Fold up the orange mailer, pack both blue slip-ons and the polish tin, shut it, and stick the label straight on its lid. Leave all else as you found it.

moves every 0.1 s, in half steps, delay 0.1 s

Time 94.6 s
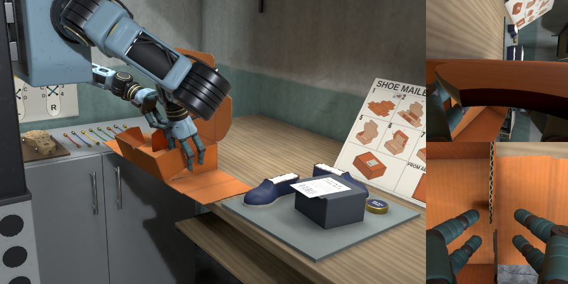C518 R489616562521597515560500420040t518472631i519528631m481528631r481472631e499551482 L469598615576534445522406473056t519536631i519464631m481464631r481536631e356554652

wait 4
R501502503
R503500503
hold
Lm500480498
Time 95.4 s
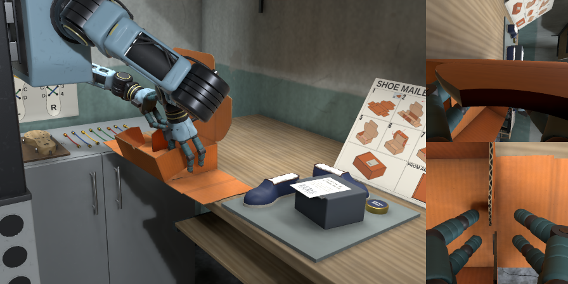C518 R489617562521596516560500420040t518472631i519528631m481528631r481472631e499551481 L469598615576534445522406473056t519536631i519464631m481463631r481536631e356554652

hold
hold
Rt500505500i500495500m500495500r500505500
hold
Rt500505500i500495500m500495500r500505500
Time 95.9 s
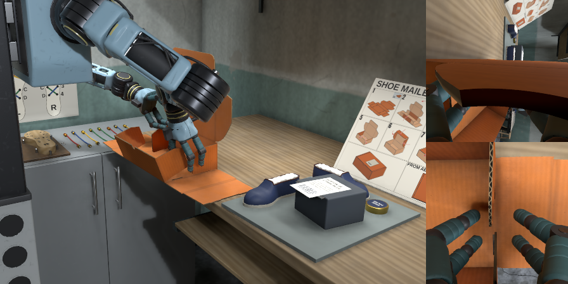C518 R489617562521596516560500420035t518474631i519526631m481526631r481474631e499551482 L469598615576534445522406473056t519536631i519464631m481464631r481536631e356554652

Rt500505500i500495500m500495500r500505500
Rt500505500i500495500m500495500r500505500
Rt500505500i500495500m500495500r500505500
Rt500505500i500495500m500495500r500505500
